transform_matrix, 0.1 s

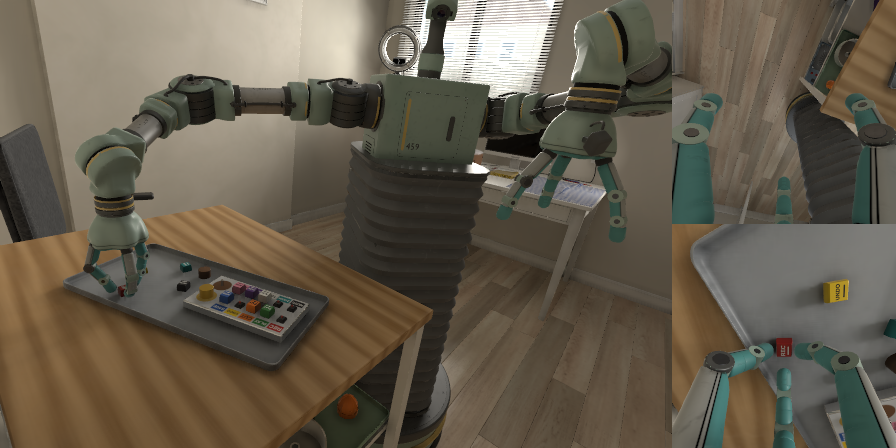R 343 -669 29, 0 0 -100, -12 99 0, 29, tips 0 -23 147, 19 11 147, -19 11 147. L 535 28 275, 0 0 -100, 0 -100 0, 142, tips 0 82 147, 71 -41 147, -71 -41 147. Base. Camera 986 -390 419, -92 17 -35, 15 98 10
right matrix: -0.993 -0.120 0.002 0.343 -0.120 0.993 -0.003 -0.669 -0.002 -0.003 -1.000 0.029; gripper: 0.029; thumb: 0.000 -0.023 0.147; index: 0.019 0.011 0.147; middle: -0.019 0.011 0.147
left matrix: 1.000 0.003 -0.001 0.535 0.003 -1.000 0.000 0.028 -0.001 -0.001 -1.000 0.275; gripper: 0.142; thumb: 0.000 0.082 0.147; index: 0.071 -0.041 0.147; middle: -0.071 -0.041 0.147
base: 0.000 0.000 0.000

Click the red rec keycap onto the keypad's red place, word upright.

right matrix: -0.993 -0.121 0.003 0.343 -0.121 0.993 -0.003 -0.669 -0.002 -0.003 -1.000 0.022; thumb: 0.000 -0.022 0.146; index: 0.019 0.011 0.146; middle: -0.019 0.011 0.146
left matrix: 1.000 0.003 -0.002 0.535 0.003 -1.000 0.000 0.028 -0.002 0.000 -1.000 0.275
